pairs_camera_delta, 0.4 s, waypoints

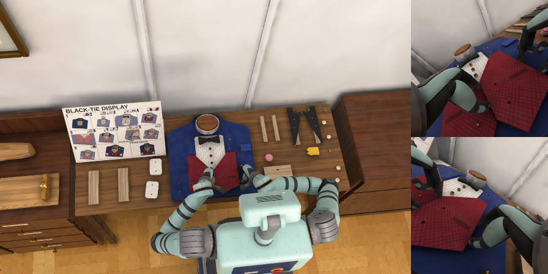R 158 177 1970, -38 39 84, -10 -92 38, 18, tips 11 19 104, 12 61 106, 6 36 60. L 36 187 1958, 26 33 91, 13 92 -37, 20, tips 10 -17 104, 12 -63 105, 6 -36 60. Base. Camera 2761, 3 -40 -91

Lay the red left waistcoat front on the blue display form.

R: position x=+1 y=+0 z=+0 rotation rx=+0.1 ry=+0.2 rz=-0.2 grip=+1 thumb thumb_x=+2 thumb_y=+0 thumb_z=-1 index index_x=+1 index_y=-1 index_z=-1 middle middle_x=+0 middle_y=+0 middle_z=+0 | L: position x=-2 y=+1 z=+0 rotation rx=+0.0 ry=+0.5 rz=+0.1 grip=-2 thumb thumb_x=+4 thumb_y=-1 thumb_z=+0 index index_x=+1 index_y=+1 index_z=+0 middle middle_x=+0 middle_y=+0 middle_z=+0 | base forward=+0 left=-1 turn_left=+0.0
